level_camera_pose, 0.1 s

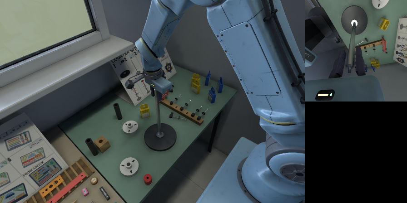R -29 456 525, 0 100 -1, -64 0 77, 26. Base. Camera 738, -6 69 72, 100 8 0
R493614381500600499436500577026 B500500500

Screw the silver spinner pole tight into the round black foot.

R492614380500600499409500541026
